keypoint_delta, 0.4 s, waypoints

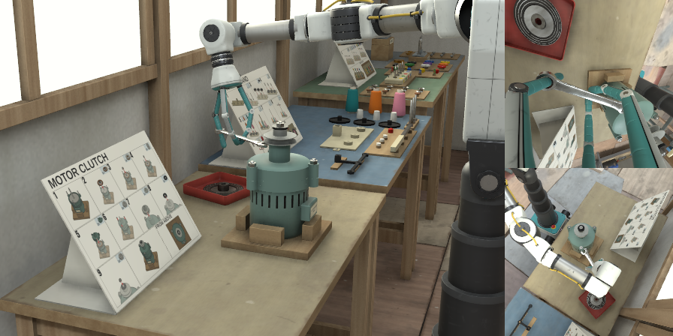R -36 494 1848, 20 95 -25, 62 -32 -72, 38, tips 0 -65 200, 5 2 199, -5 2 199. Base. Camera 696, 0 29 96, 100 -1 0

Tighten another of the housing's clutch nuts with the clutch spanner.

R500500500510494489490504511t500498498i495500499m504499499 B500500500
